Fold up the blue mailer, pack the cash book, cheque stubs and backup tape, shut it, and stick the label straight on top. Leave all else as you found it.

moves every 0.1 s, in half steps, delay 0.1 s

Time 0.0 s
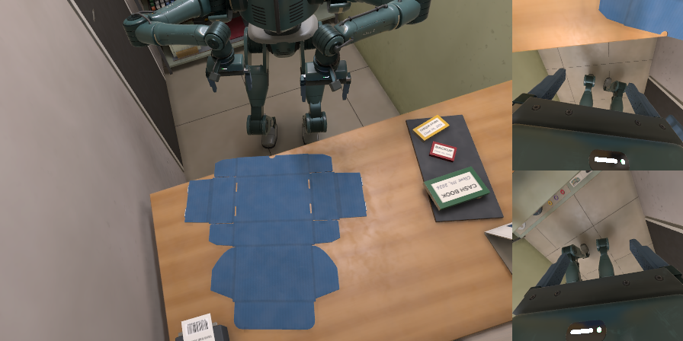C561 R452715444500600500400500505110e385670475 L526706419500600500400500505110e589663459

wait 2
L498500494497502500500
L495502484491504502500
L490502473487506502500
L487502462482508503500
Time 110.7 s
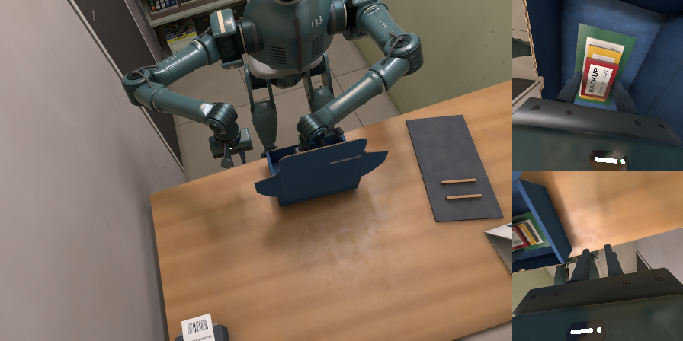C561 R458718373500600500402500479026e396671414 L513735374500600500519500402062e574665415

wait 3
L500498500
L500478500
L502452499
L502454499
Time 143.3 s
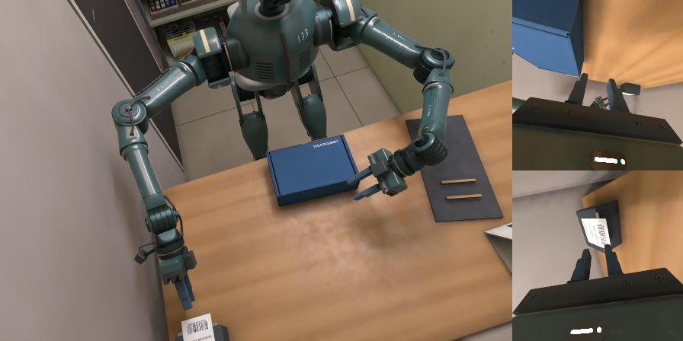C561 R431715273521558421486582556026e393671386 L538714344425564486519501402036e601687424

hold
hold
hold
hold
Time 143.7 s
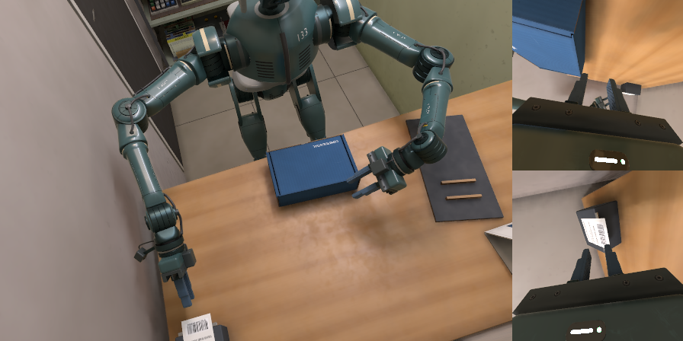C561 R430714275521557421486582555026e393671387 L537714345425564485519500402036e601687425

R499526496
R500550490
R502562483 L502502499
R505554476
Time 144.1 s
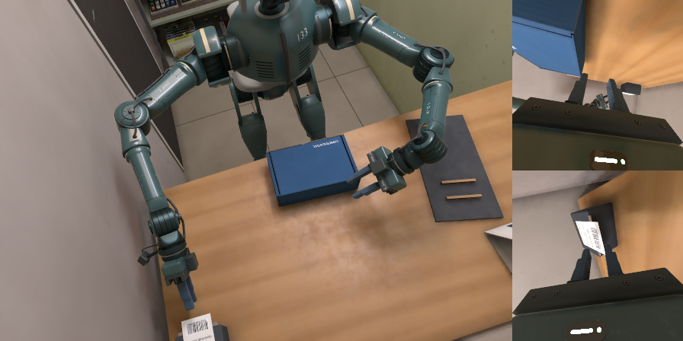C561 R430721273521557421486582556026e394673386 L537714345425564485519500402036e601687425

R505534484
hold
R500498500
hold
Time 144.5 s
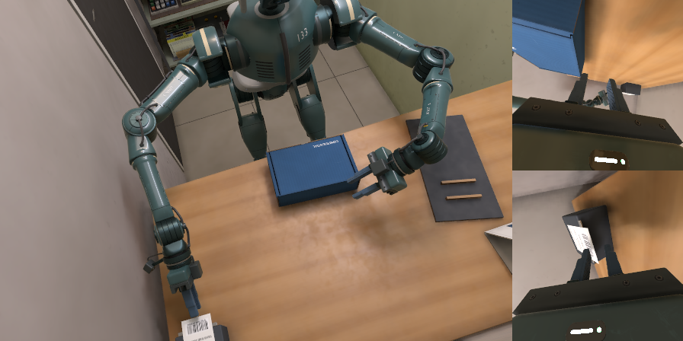C561 R431727271521557421486582555026e398677383 L537714345425564485519500402036e601687425

hold
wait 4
R503496488
R507494475
R510496470 L500500500
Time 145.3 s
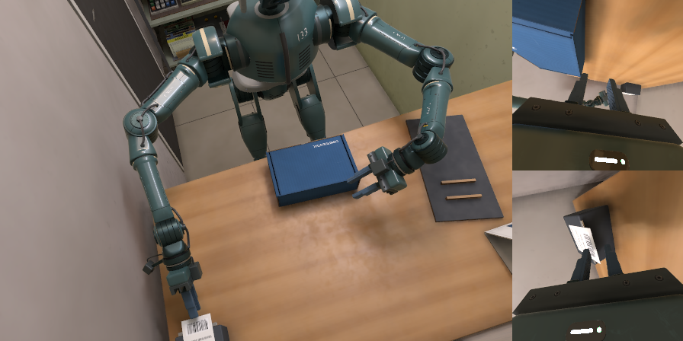C561 R431726269521557421486582555026e399677383 L537714345425564485519500402036e601687425

R508500474
R504500485
hold
hold
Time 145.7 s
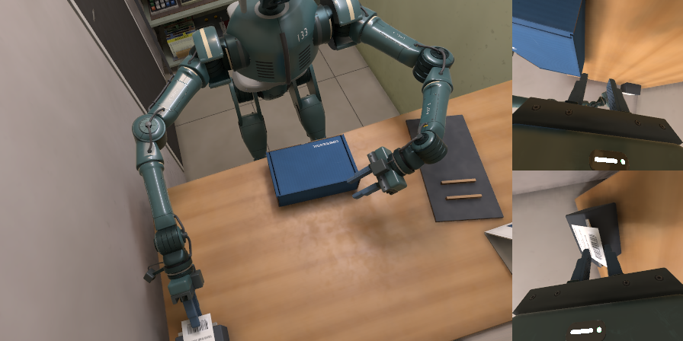C561 R432726264520557421485582555026e404680380 L537714345425564485519500402036e601687425

hold
R500500500500500500474
hold
hold
hold
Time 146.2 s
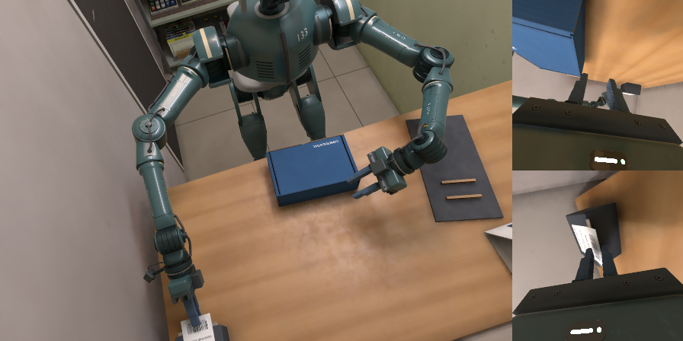C561 R433726264520557421485582555011e404680380 L537714345425564485519500402036e601687425

hold
hold
hold
hold
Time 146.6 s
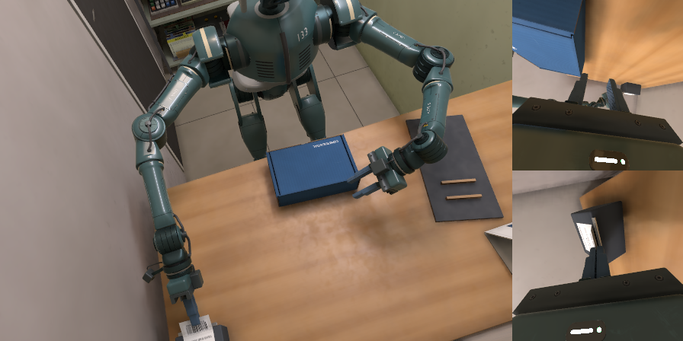C561 R433723264521555419486584553001e404680380 L538714345425564485519500402036e601687425

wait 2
R498514507
R498506507
R499494506
R499482506
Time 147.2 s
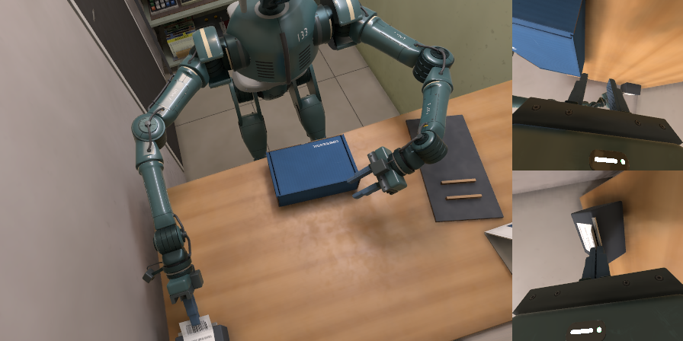C561 R433723264521555419485583553000e404680380 L538714345425564485519500402036e601687425

R498468504504500499500
R500462500
R500460497
R503450498
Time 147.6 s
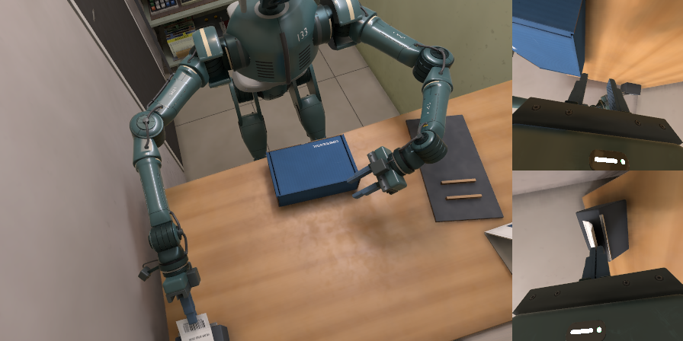C561 R432718264521557421485582555000e404677380 L537714345425564485519500402036e601687425

R502444499
R500440497
R500440497
R502438496
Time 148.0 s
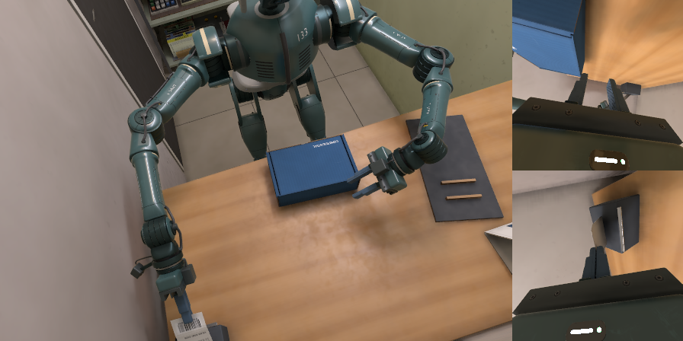C561 R433706264521557421486582556000e405673380 L537714345425564485519500402036e601687425

R502452499
R500478500
R499496498
hold
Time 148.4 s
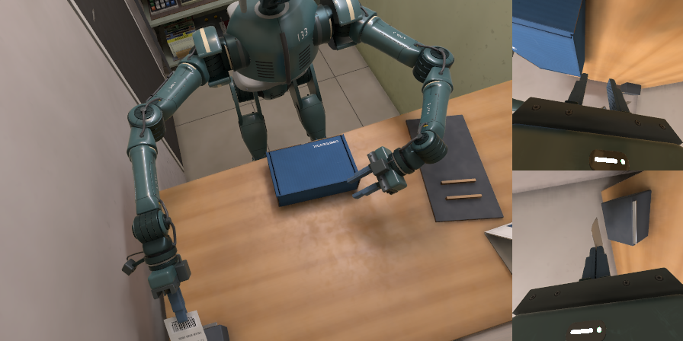C561 R433697263520557421486582556000e407670380 L537714345425564485519500402036e601687425

hold
B495500500
B484498500
L500498503 B468495500
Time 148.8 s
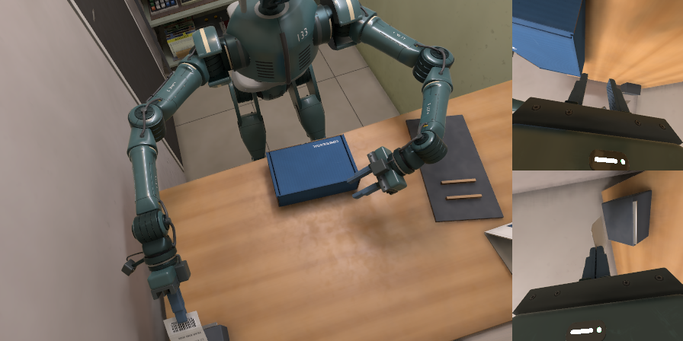C561 R433697263520557421486582556000e407670380 L537714345425564486519500402036e601687426

L498496504499500498500 B455492499
B447491499
B448492499
B455493500
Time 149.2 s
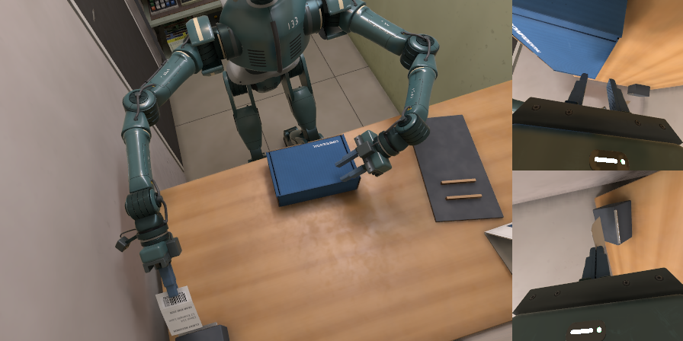C561 R425697279520557421486582556000e399670396 L530714361425564486519500402036e594687441

B468495500
B485497500
hold
hold
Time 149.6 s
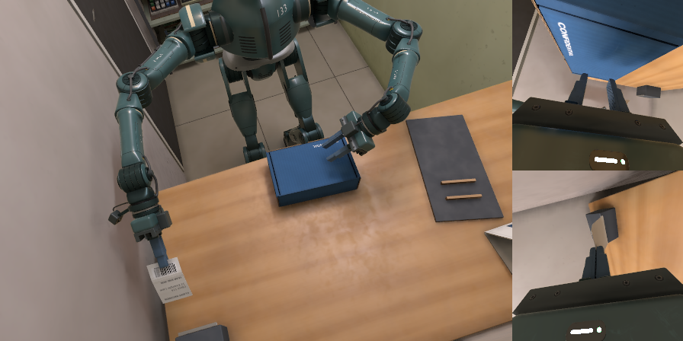C561 R418696293520557420486582555000e393670410 L523713375425565485519500402036e587687454

hold
hold
hold
hold
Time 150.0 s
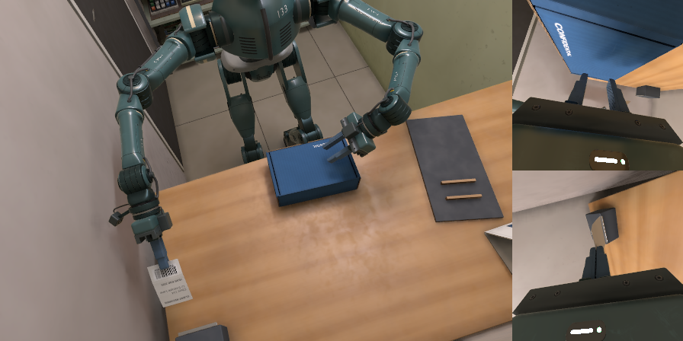C561 R419697292520557421486582555000e393670409 L524714374425564485519500402036e588687454

R528498531
R555500564500502500500
R568500582
R570502580501502502500
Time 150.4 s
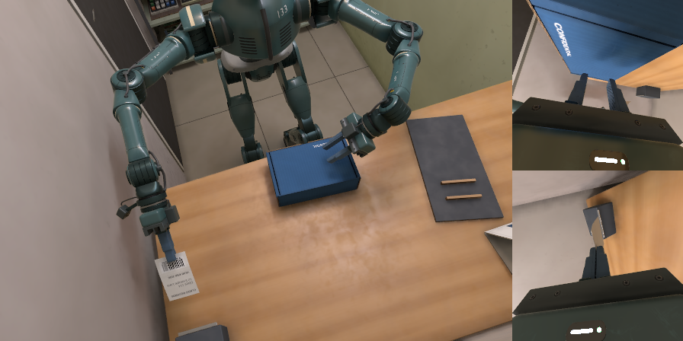C561 R425697298520557420486582555000e388666412 L524714374425564486519500402036e588687454

R571504579501502502500
R571502579500504500500
R570502580
R572502581500502500500
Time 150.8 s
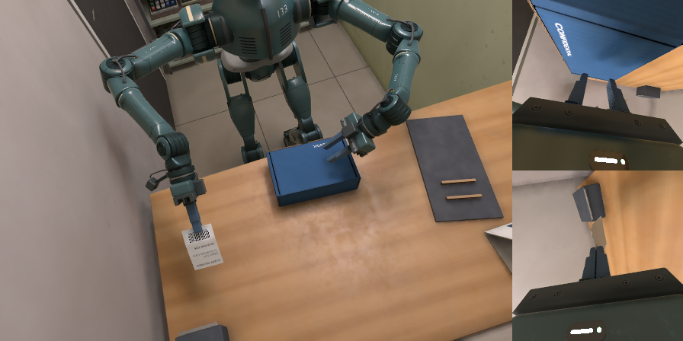C561 R440697315519557420487582556000e383661417 L524714374425564486519500402036e588687454

R572502581
R572502581e516478498
R571504579500502500500
R571502579
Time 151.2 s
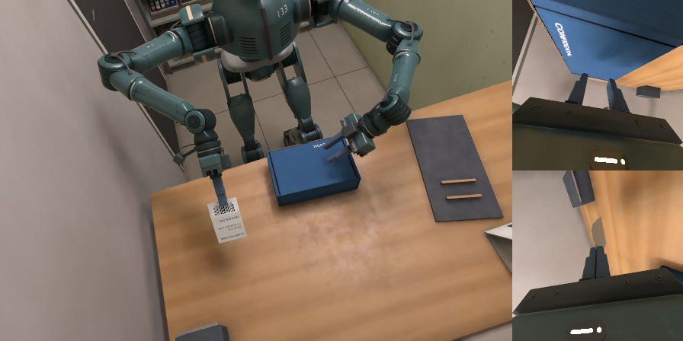C561 R455698332518557420487582556000e384657418 L524714374425564486519500402036e588687454

R571504579503502500500
R572502581
R572504581500502500500e555472487
R571502579e562470489
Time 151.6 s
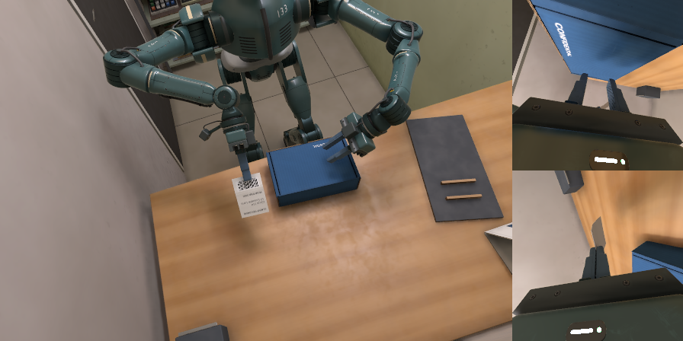C561 R471698349517558420488582556000e391653415 L524714374425564486519500402036e588687454

R572502581e569472489
R573502578501502502500
R581508569
R588514554
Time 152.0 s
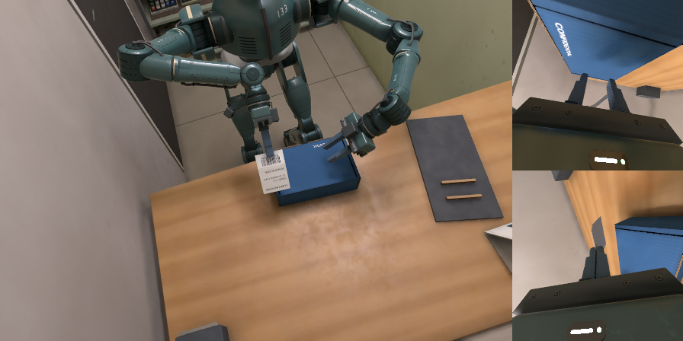C561 R486698366516557419489582556000e406647413 L524714374425564485519500402036e588687454

R587516537
R578516524
R548510511e553500501
R520504503
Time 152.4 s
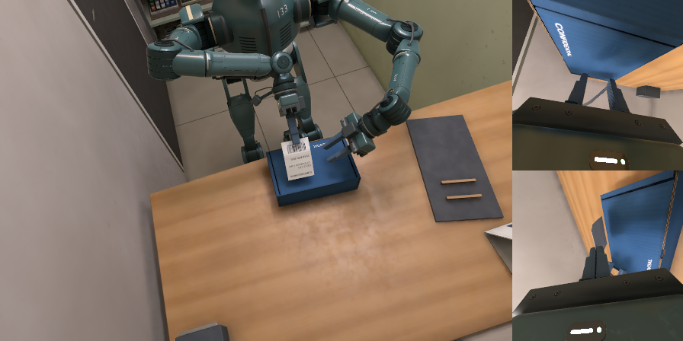C561 R504701375515557419489582556000e425647410 L524714374425564485519500402036e588687454

hold
hold
hold
hold
